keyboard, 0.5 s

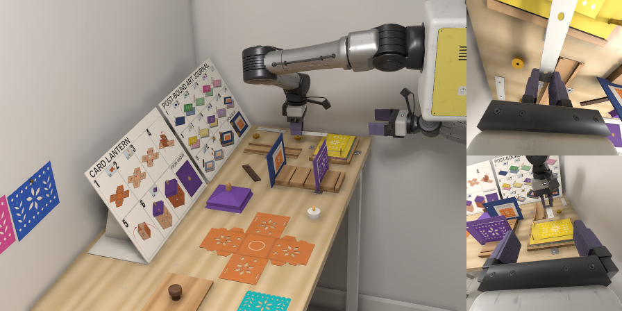R 404 986 2005, -93 6 36, 36 0 93, 94. L 155 1051 2107, -1 100 0, -25 0 -97, 21. Base. Camera 1937, -3 47 88, 100 6 0

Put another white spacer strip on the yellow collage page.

L> d55 r4 s58 e5 x21
